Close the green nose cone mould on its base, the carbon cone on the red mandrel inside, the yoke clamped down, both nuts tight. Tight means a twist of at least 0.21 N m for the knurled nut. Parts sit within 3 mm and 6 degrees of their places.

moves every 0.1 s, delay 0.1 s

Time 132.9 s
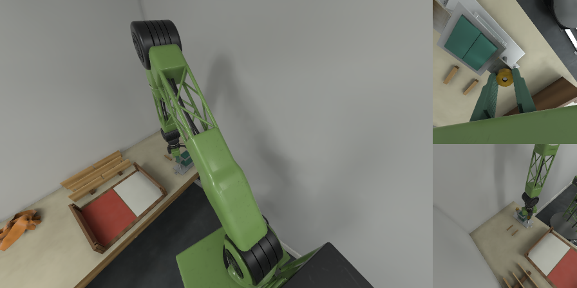C543 R433701416500600500520500402027e453527387

R500500500500540500500
R499500500500541500500
R499500500500541500500
R499500500500536500515
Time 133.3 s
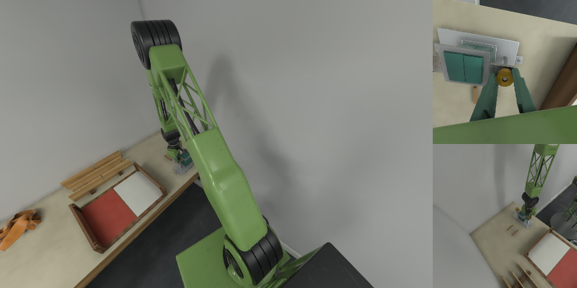C543 R433701416500600500468500405027e453527387

R500500500500524500511
R500500500500511500500
R500500500500501500500
R500500500500491500500
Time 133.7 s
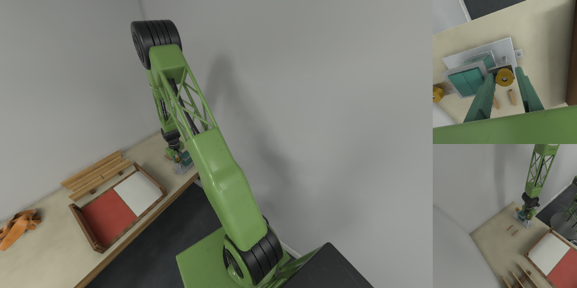C543 R433701416500600500436500423038e453527387

R500500500500476500500
R500500500500464500500
R500500500500459500500
R500500500500458500500
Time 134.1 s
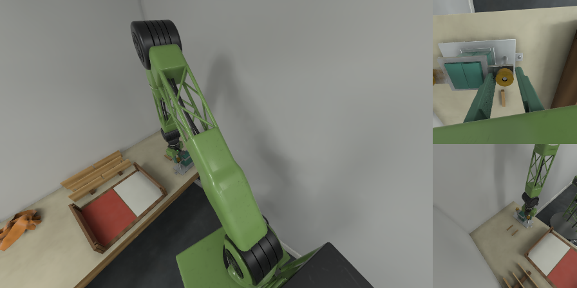C543 R433701416500600500463500407038e453527387

R500500500500458500500
R500500500500458500500
R500500500500459500500
R500500500500459500500
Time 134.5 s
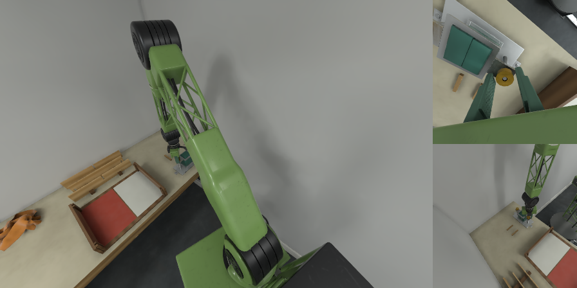C543 R433701416500600500524500403038e453527387

R500500500500458500500
R500500500500458500500
R500500500500459500500
R500500500500459500500
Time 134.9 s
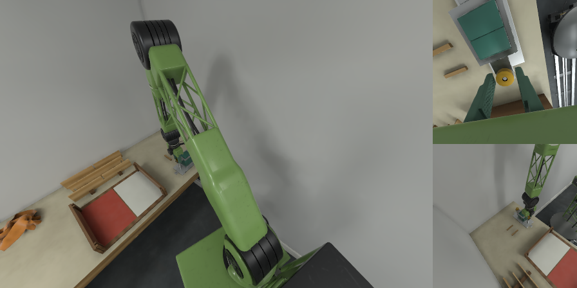C543 R433701416500600500581500441038e452527387

R500500500500458500500
R500500500500458500500
R500500500500459500500
R500500500500459500500
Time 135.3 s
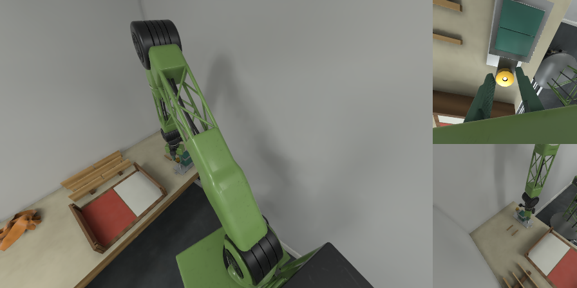C543 R433701416500600500600500499038e453527387

R500500500500458500500
R500500500500458500500
R500500500500459500500
R500500500500459500500
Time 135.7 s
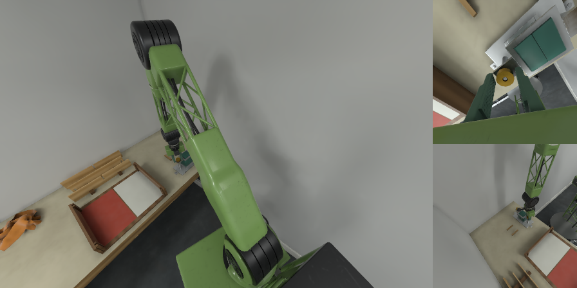C543 R433701416500600500582500557038e453527387

R500500500500458500500
R500500500500458500500
R500500500500459500500
R500500500500459500500
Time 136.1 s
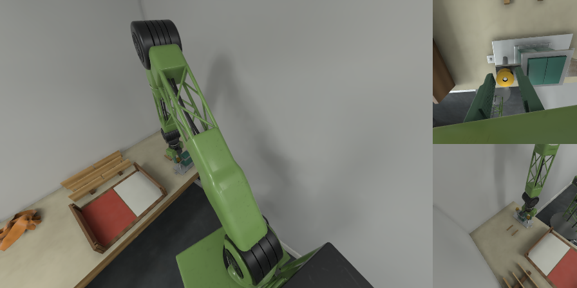C543 R433701416500600500533500594038e453527387

R500500500500458500500
R500500500500458500500
R500500500500459500500
R500500500500459500500
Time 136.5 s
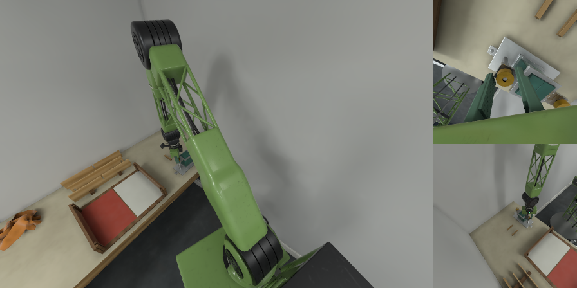C543 R433701416500600500472500596038e453527387

R500500500500458500500
R500500500500458500500
R500500500500458500500
R500500500501459500500
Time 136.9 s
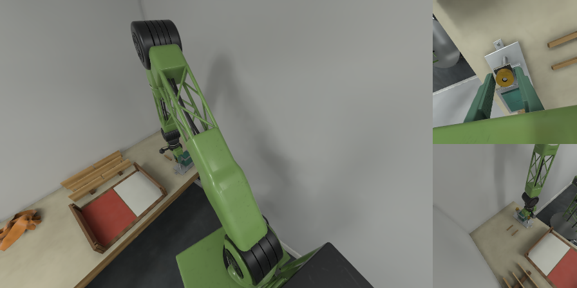C543 R433701416500600500421500562038e453527387

R500500500501459500500
R500500500500458500500
R500500500500458500500
R500500500500460500462
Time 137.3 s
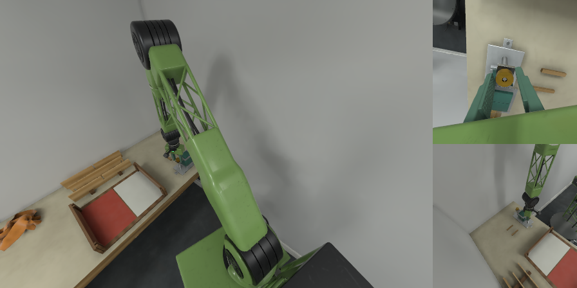C543 R433701416500600500400500504038e453527387

R500500500500470500500
R500500500500483500500
R500500500500493500500
hold
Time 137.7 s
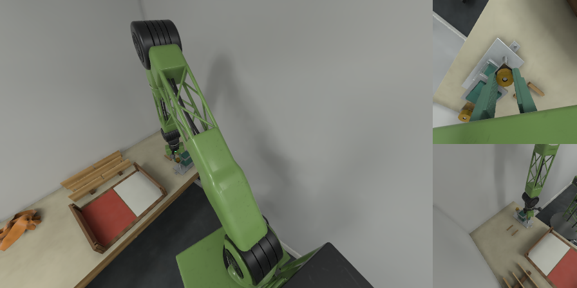C543 R433701416500600500406500467027e453527387

hold
R500500500500517500500
R500500500500534500500
R500500500500541500500
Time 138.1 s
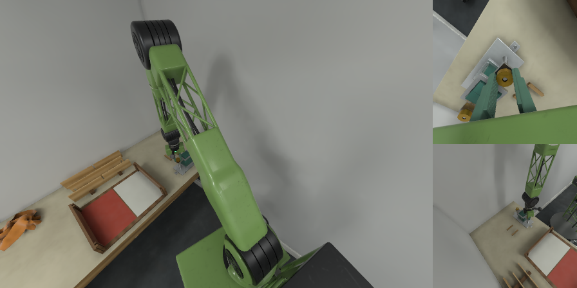C543 R433701416500600500403500475027e453527387

R500500500500541500500
R500500500500540500500
R500500500500540500500
R500500500500541500500
